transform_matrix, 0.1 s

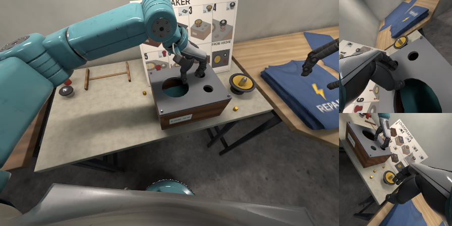R 463 -359 208, 0 0 -100, 76 65 0, 44, tips 15 17 124, 21 76 125, 4 76 125. L 535 -47 115, -5 -3 -100, -58 81 1, 38, tips 15 -19 125, 20 -72 125, 4 -73 125. Base. Camera 198 5 424, 51 4 -86, 8 -100 0
right matrix: -0.652 0.758 0.003 0.463 0.758 0.652 0.001 -0.359 -0.001 0.002 -1.000 0.208; gripper: 0.044; thumb: 0.015 0.017 0.124; index: 0.021 0.076 0.125; middle: 0.004 0.076 0.125
left matrix: -0.811 -0.583 -0.049 0.535 -0.582 0.812 -0.026 -0.047 0.055 0.008 -0.998 0.115; gripper: 0.038; thumb: 0.015 -0.019 0.125; index: 0.020 -0.072 0.125; middle: 0.004 -0.073 0.125
base: 0.000 0.000 0.000

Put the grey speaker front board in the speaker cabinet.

right matrix: -0.685 0.729 0.002 0.501 0.729 0.685 0.002 -0.334 -0.001 0.003 -1.000 0.180
left matrix: -0.811 -0.583 -0.053 0.535 -0.582 0.813 -0.023 -0.047 0.057 0.013 -0.998 0.114; gripper: 0.040; thumb: 0.015 -0.018 0.124; index: 0.020 -0.074 0.125; middle: 0.004 -0.074 0.125
